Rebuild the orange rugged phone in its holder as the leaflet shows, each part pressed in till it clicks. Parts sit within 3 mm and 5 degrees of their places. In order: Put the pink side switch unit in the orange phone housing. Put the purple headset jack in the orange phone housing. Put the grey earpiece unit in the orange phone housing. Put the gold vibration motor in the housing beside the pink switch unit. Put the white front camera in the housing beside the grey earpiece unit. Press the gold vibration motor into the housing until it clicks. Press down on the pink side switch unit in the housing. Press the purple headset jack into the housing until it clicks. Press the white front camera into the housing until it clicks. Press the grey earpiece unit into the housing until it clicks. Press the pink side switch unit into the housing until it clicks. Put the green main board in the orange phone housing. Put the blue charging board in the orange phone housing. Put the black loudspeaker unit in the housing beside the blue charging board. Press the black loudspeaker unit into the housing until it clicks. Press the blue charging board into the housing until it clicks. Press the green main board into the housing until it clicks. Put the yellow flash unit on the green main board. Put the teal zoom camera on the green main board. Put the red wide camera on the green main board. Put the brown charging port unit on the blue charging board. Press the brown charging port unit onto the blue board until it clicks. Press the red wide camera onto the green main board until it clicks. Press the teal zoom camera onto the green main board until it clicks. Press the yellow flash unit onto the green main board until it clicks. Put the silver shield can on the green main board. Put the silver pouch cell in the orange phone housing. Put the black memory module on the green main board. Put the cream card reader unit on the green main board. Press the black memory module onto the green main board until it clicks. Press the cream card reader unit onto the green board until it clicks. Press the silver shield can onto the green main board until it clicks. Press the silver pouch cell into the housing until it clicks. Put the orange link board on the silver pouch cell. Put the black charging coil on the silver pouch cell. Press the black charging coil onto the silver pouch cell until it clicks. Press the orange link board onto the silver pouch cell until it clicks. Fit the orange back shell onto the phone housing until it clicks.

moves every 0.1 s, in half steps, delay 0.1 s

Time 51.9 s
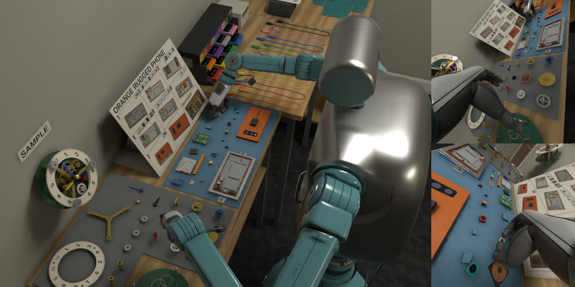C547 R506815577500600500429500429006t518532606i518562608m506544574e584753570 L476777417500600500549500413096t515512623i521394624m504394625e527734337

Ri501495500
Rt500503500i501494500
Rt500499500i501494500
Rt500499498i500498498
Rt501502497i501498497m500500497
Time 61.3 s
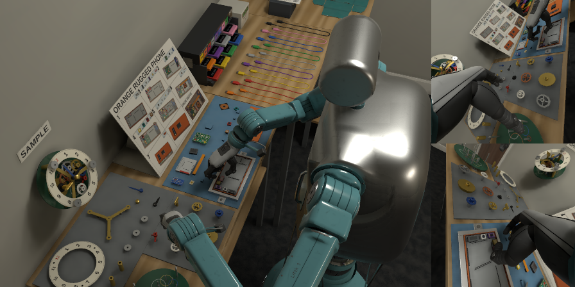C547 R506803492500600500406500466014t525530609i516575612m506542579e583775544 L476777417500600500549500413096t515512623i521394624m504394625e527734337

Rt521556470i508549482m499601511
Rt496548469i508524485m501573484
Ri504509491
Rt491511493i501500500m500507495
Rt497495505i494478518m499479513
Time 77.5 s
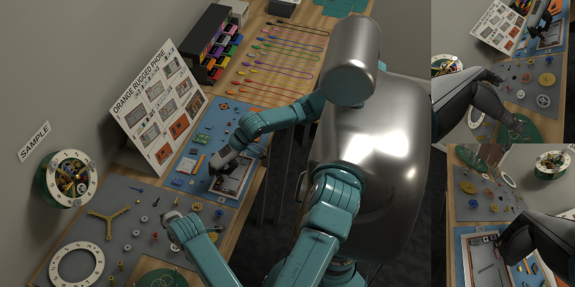C547 R507803489500600500406500466000t522544580i517548625m506544574e583776542 L476777417500600500549500413096t515512623i521394624m504394625e527734337

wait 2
Rt499501502i499503501
Rt499499518i498517504
Rt497481538i498537504
Rt495458540i499548499
Rt495448522i500539495
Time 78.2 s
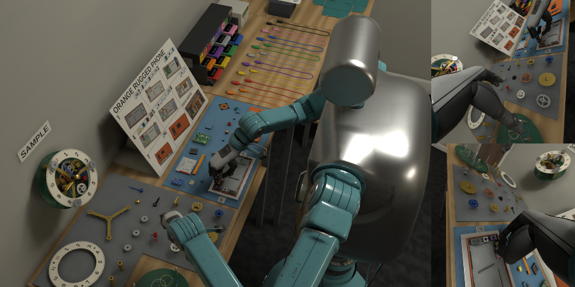C547 R507803489500600500406500466009t519535610i515575629m506544574e583776542 L476777417500600500549500413096t515512623i521394624m504394625e527734337

Rt497463505
Rt499482498
Rt500493498
hold
R500500500499504498500t500508501i500489502
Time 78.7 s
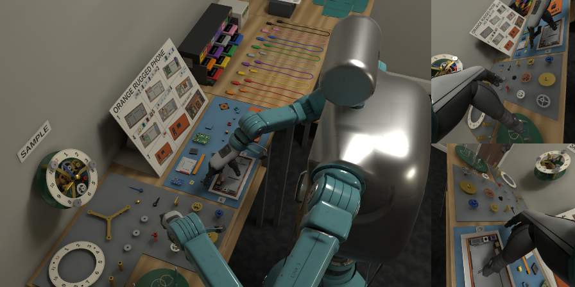C547 R507803489500600500406500466071t515489623i515605624m506544574e583776542 L476777417500600500549500413096t515512623i521394624m504394625e527734337

R501500502499512498500t500514501i500483499
R500502506500522500500t500515499i500484495
R502502510500530500500t500512492i500488487
R503502514500534500500t500513484i501488485
R502502514500536500500t500510485i501489489
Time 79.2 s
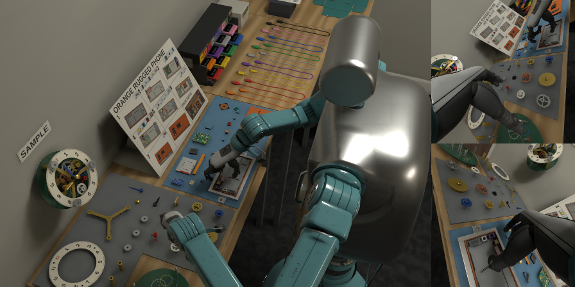C547 R507803491500600500401500487036t516510616i516580612m506544574e585778538 L476777417500600500549500413096t515512623i521394624m504394625e527734337

R503504514500536500500t500510490i501490495
R503502514500536500500t501511496i501491499
R503500512502534499500t501510499i501488500
R501500508502528499500t502510499i501495500
R500502504500520500500i501495500
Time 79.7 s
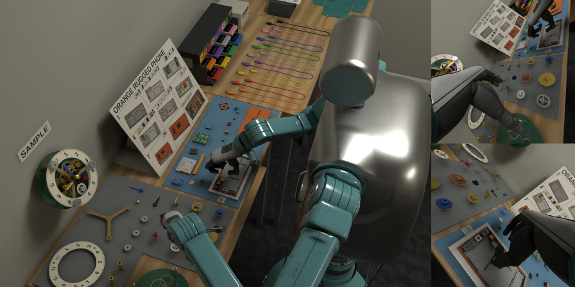C547 R508803494500600500401500516014t517525607i517565608m506543574e586781533 L476777417500600500549500413096t515512623i521394624m504394625e527734337

R501502502500512500500t501504500
R501502502500506500500t499497500
Rt499498499i500496498m500500498
Rt500501500i500499500m500500501
Rt501504500m500500501
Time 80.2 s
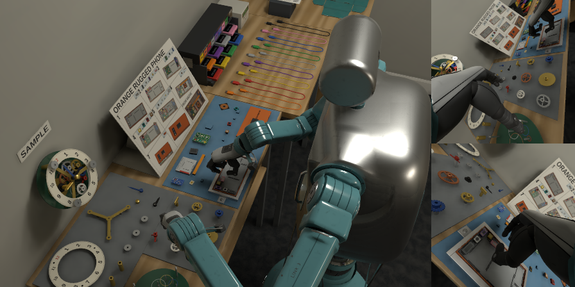C547 R508804495500600499403501525009t517528606i518560607m506543573e586782530 L476777417500600500549500413096t515512623i521394624m504394625e527734337

hold
Rt500501499i500498499m500500499
Rt500501500i500501500m500501500
Rm500500501
Rm500500501
R500504500500502500500
R498516501503508501500e500502500
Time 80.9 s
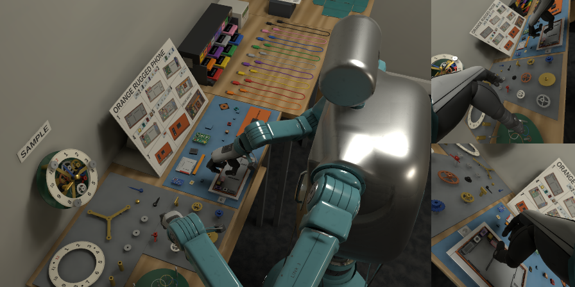C547 R508804495500600499403500525006t518532606i518562608m506543575e586782530 L476777417500600500549500413096t515512623i521394624m504394625e527734337

R499524498503508501500
R500528500500504500500
R500526500
R500522500
R500516500
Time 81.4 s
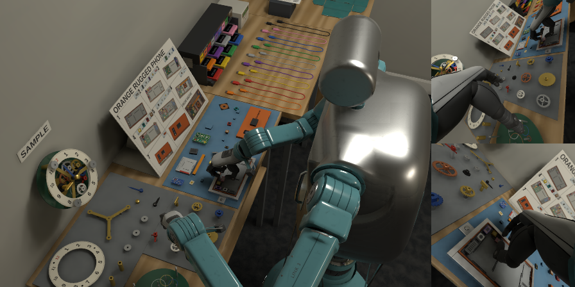C547 R507810495500600500404500529006t518532606i518562608m506543575e588783530 L476777417500600500549500413096t515512623i521394624m504394625e527734337

R500510500
hold
R500502500
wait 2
Rt500502500i500498500
Rt500505500i500496500
Ri500496500
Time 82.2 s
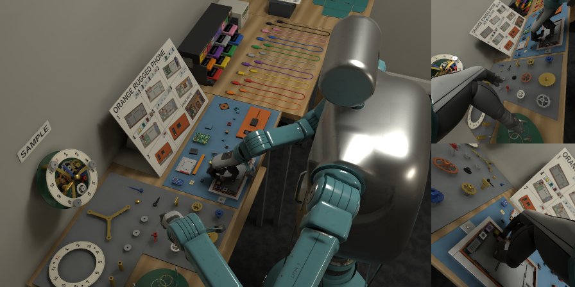C547 R507812495500600500404500529004t518533606i518561607m506543575e589783530 L476777417500600500549500413096t515512623i521394624m504394625e527734337

Ri500496500
Ri501496500
Rt500498500i500500501
Rt500499499i500499499m500500499
Rt500501498i500498498m500500497
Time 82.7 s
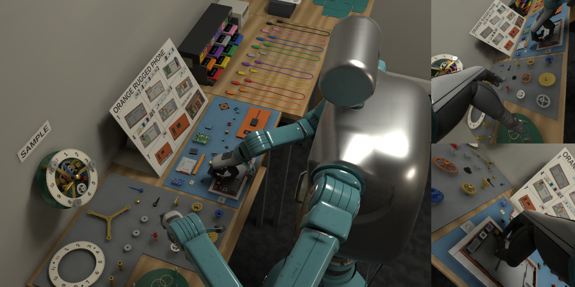C547 R508812495500600500404500529000t518535606i519557608m506543574e589783530 L476777417500600500549500413096t515512623i521394624m504394625e527734337

Rt500503498i500496498
Rt500503499m500500497
Rm500500497
Rm500500497
Rm500500497
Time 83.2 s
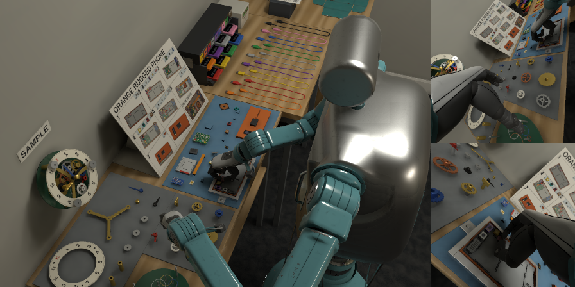C547 R508812495500600500404500529000t518535606i519556607m506544570e589783530 L476777417500600500549500413096t515512623i521394624m504394625e527734337

Rm500500497
R500494500
R500486500500502500500m500500497
R494480502500510500500
R490478506500520500500
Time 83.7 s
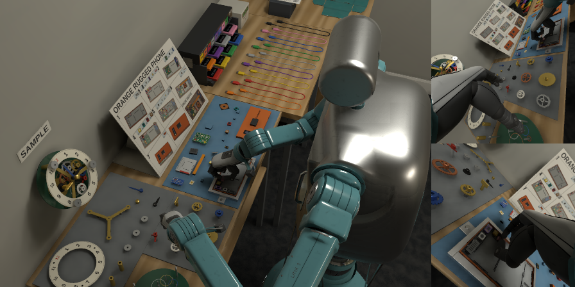C547 R507810495500600500405500530000t518535606i519556607m506544565e588783529 L476777417500600500549500413096t515512623i521394624m504394625e527734337

R492484506500518500500
R494494502500510500500
hold
R498500501500502500500
R500500500
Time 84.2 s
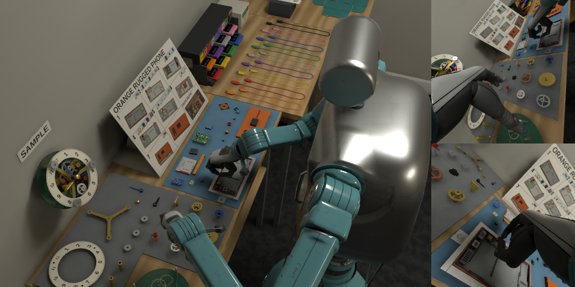C547 R506808496500600500408500540000t518535606i519556607m507544565e585783526 L476777417500600500549500413096t515512623i521394624m504394625e527734337

hold
hold
hold
R500510500500502500500
R502520499
R502520499500502500500
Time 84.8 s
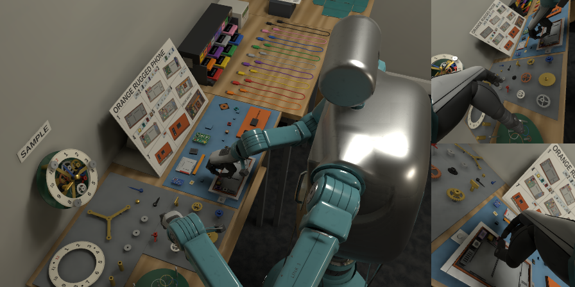C547 R506809496500600500409500541000t518535606i519556607m507544565e586783526 L476777417500600500549500413096t515512623i521394624m504394625e527734337

R501516502
R500510500
R500506500
hold
R500502500
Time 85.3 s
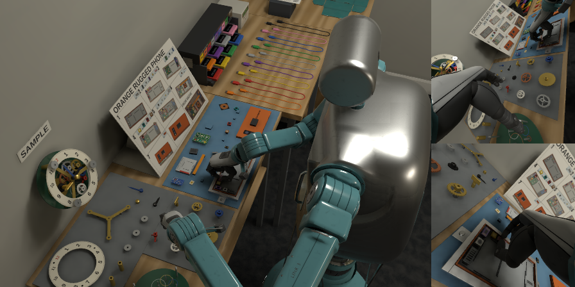C547 R506812496500600500409500542000t518535606i519556607m507544565e587783525 L476777417500600500549500413096t515512623i521394624m504394625e527734337

hold
hold
Rt500502499i500498499
Rt500500499i500500501
Rt500499500i500501500
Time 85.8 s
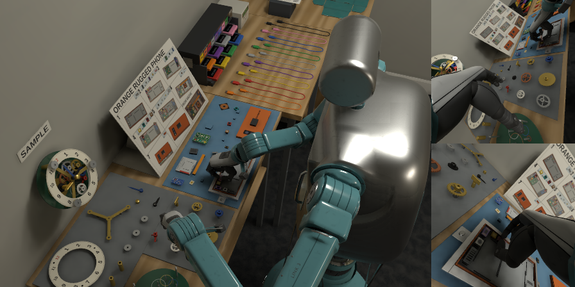C547 R506812496500600500409500542000t518535606i519556607m507544565e587783525 L476777417500600500549500413096t515512623i521394624m504394625e527734337

Rt500498500i500502500
Rt500497500i499503500
Rt500498500i499503500
Ri499503500
Ri499503501
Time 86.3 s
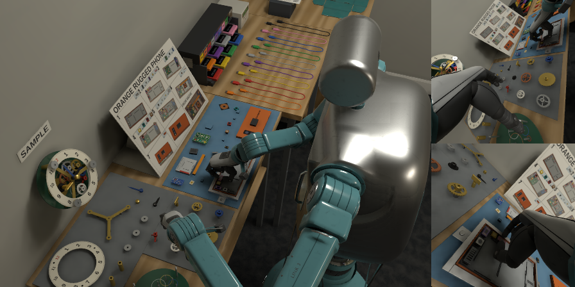C547 R506812496500600500409500542004t517532606i518559607m506544565e587783525 L476777417500600500549500413096t515512623i521394624m504394625e527734337

hold
Rm500500503
Ri500501500m500500505
hold
Rm500500502
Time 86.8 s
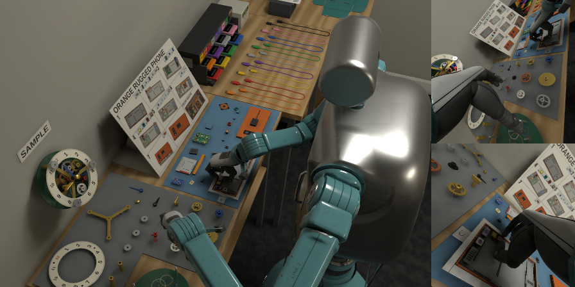C547 R506812496500600500409500542005t517532606i518562607m506543569e587783525 L476777417500600500549500413096t515512623i521394624m504394625e527734337

R500496500t500494501i499506500m500500502
R500490500m500500503
R500482500500496500500m500500504
R498476501500486500500
R499472503500476500500
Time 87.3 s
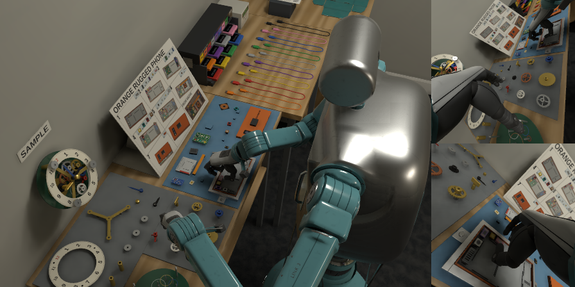C547 R506810496500600500408500539014t517526607i517567608m506543573e587783526 L476777417500600500549500413096t515512623i521394624m504394625e527734337

R499468503500468500500m500500501
R498472505500464500500e492484544
R496482506500462500500
R499494507500460500500
R499498507500460500500
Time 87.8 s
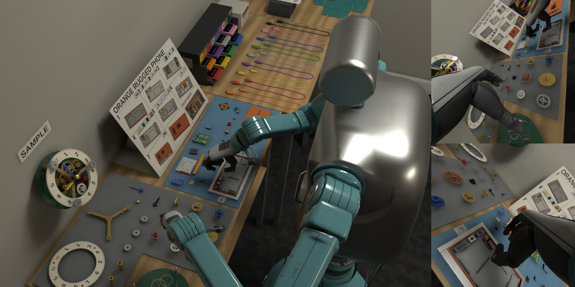C547 R505803497500600500400500509014t517526607i517568608m506543574e585780535 L475777417500600500549500413096t515512623i521394624m504394625e527734337

R498500505500462500500
R498500505500462500500
R498500505499464498500
R500500504497470499500
R499500503498480501500
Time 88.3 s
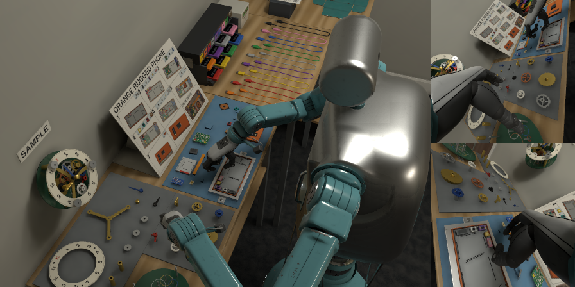C547 R505803499500600500404500472014t517526607i517568608m506543574e585775546 L476777417500600500549500413096t515512623i521394624m504394625e527734337

R498500501500488500500
R500500500500494500500
hold
hold
hold
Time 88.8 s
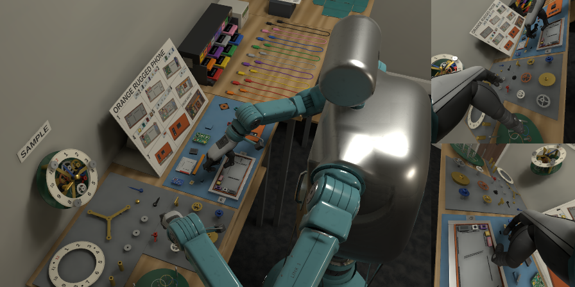C547 R505803499500600500406500466014t517526607i517568608m506543574e585774548 L476777417500600500549500413096t515512623i521394624m504394625e527734337

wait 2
Rt503502501i500503502m500500501
Rt524513503i499518509m499499515
Rt542532496i501544508m497528545
Rt543548482i506562492m497581544
Rt522556470i510553481m499601512
Rt498548469m501574485
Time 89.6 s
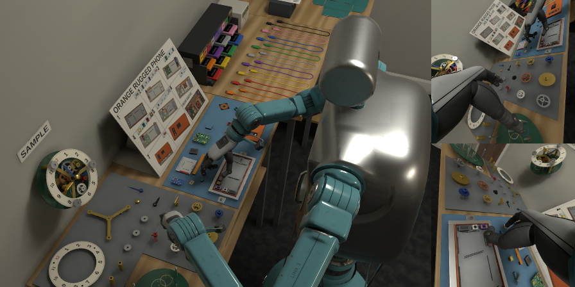C547 R505803499500600500406500466031t566564599i520625611m503597628e585774548 L476777417500600500549500413096t515512623i521394624m504394625e527734337

Rt489529480i505510491
Rt494512490i500499501m500507495
Rt497495504i494477519m499479513
Rt493478513i491446529m499431514
Rt482464514i492420521m501405480
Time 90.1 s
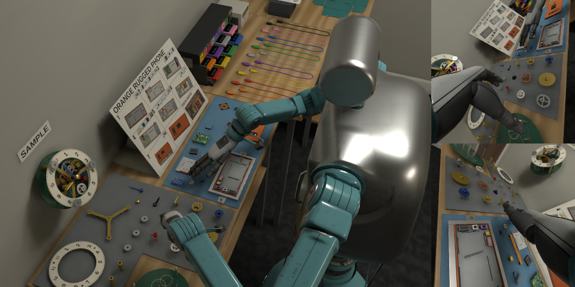C547 R505803499500600500406500466017t559598578i522628612m504632619e585774548 L476777417500600500549500413096t515512623i521394624m504394625e527734337

Rt470456503i497436507m503427453
Rt472466495i501463498m502469456
Rt482478495i501487498
Rt491490497m500499493
Rt496497497i500498500
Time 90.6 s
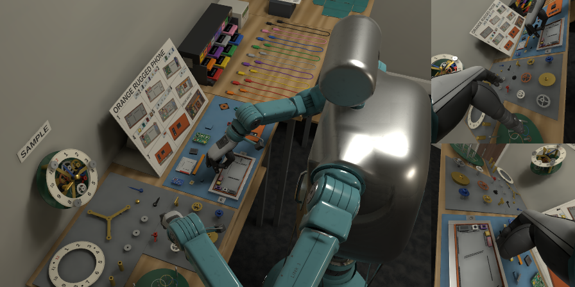C547 R505803499500600500406500466000t526549584i517554626m506544577e585774548 L476777417500600500549500413096t515512623i521394624m504394625e527734337

Rt497497497i500495499m500500499
Rt498498498
hold
hold
hold
R503506497500508500500
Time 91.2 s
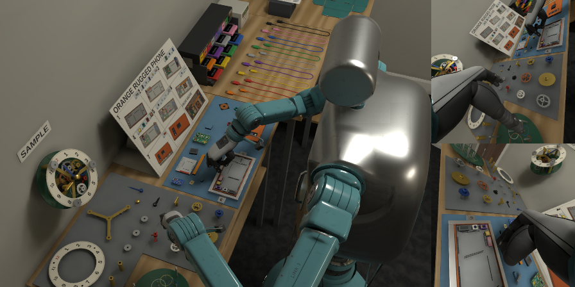C547 R505803499500600500406500466000t521544580i517548624m506544574e585774548 L476777417500600500549500413096t515512623i521394624m504394625e527734337

R508510492500514500500
R509512490500518500500
R509512490500520500500
R507512495
R502510499500504500500
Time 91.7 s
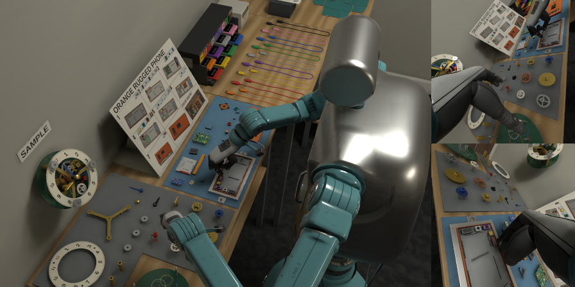C547 R507806497500600500402500480000t521544580i517548624m506544574e587777543 L476777417500600500549500413096t515512623i521394624m504394625e527734337

R500508500
R500508500
R500506500500492500500
R500504500499482498500
R500504500499478498500
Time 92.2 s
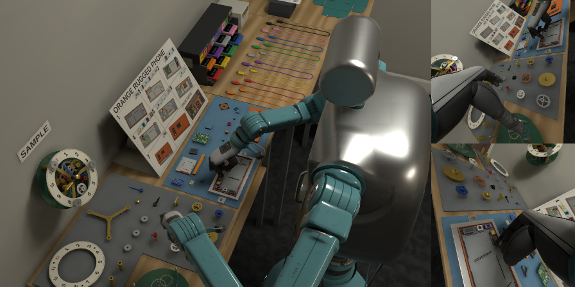C547 R507807497500600500402500478000t521544580i517547624m506544574e588777544 L476777416500600500549500413096t515512623i521394624m504394625e527734337

R501506502502480499500
R501512502502488499500
R501520502
R503528501
R504532500
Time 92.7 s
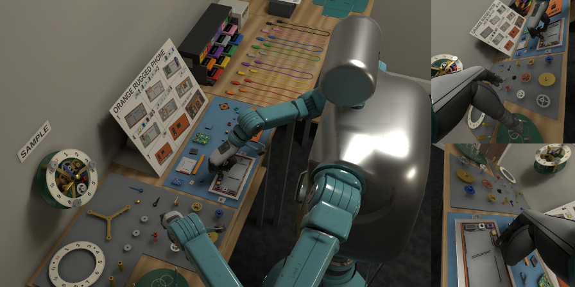C547 R506808497499600500406499466000t521544580i518544623m506544574e587775546 L476777416500600500549500413096t515512623i521394624m504394625e527734337

R507532501i499505502
R510532503
Ri499508503
hold
R510528503
R510512503
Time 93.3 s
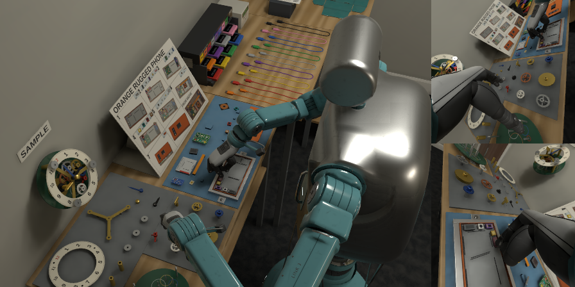C547 R505808497498600499406498466000t521544580i518542623m506544574e587775546 L476777416500600500549500413096t515512623i521394624m504394625e527734337

R509494501i498509503
R504486500i498508502
R500480500
R500480500i500499500
R500484500i500499500
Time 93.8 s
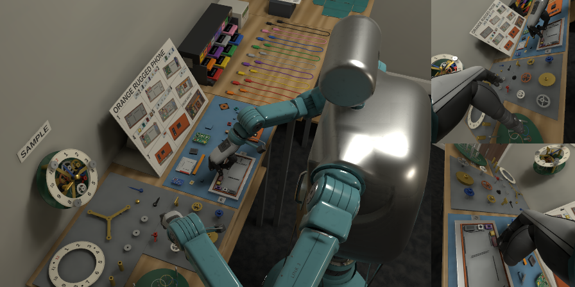C547 R507804497500600500406501466000t521544580i517548625m506544574e586775547 L476777417500600500549500413096t515512623i521394624m504394625e527734337

R500490500
hold
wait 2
Rt500500502i500503501
Rt499498518i498517504
Rt497481538i498538504
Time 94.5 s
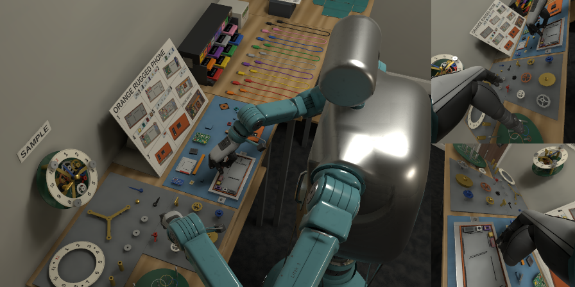C547 R507803497500600500406501466000t521544581i517548625m506544574e585774547 L476777417500600500549500413096t515512623i521394624m504394625e527734337

Rt495458540i498548499
Rt496449523i500540495
hold
Rt499482498
Rt499493498i500504499
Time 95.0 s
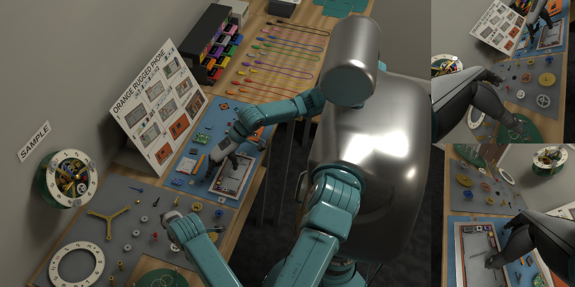C547 R507803497500600500406501466063t516495625i515602625m506544575e585774547 L476777417500600500549500413096t515512623i521394624m504394625e527734337

hold
R498500505500496500500t500508501i500493501
R493502516500488500500t500514501i500489501
R489502531500480500500t500514499i500486500
R484504545500472500500t500511493i500487491
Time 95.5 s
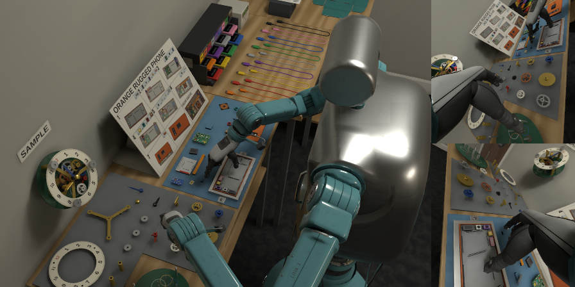C547 R506803499500600500408501462059t515497624i515597625m506544575e585773549 L476777417500600500549500413096t515512623i521394624m504394625e527734337

R478502561498466501500t500511486i500486484
R473500576498466501500t501511485i501489485
R468500585500466500500t500505491i500497492
R468500586500464500500i499502500
R468500586500464500500t500503499i500499501m500500498
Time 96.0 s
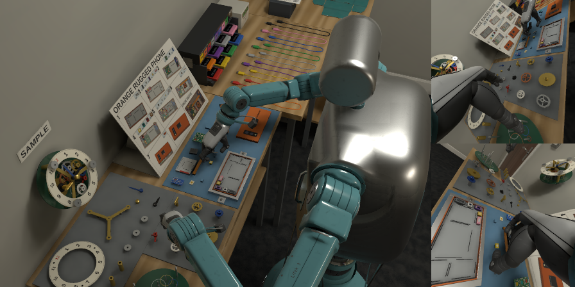C547 R499804518500600500425500434031t516515609i516578608m506544575e581762561 L476777417500600500549500413096t515512623i521394624m504394625e527734337

R468500586500466500500t500501499i500501500m500500499
R471500581500464500500t500502500i500498499
R476504568500464500500t500502500i500497499m500500497
R480508551502468499500
R486514538502472499500t500502500i500498499m500500497
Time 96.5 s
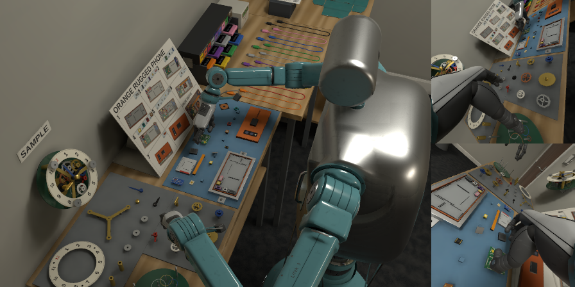C547 R492804538500600499447500415028t516517608i516577609m506544573e572755562 L476777417500600500549500413096t515512623i521394624m504394625e527734337

R491516525502478499500t500500499i500501499m500500503
R495512515500488500500
R497506508501494502500
hold
hold
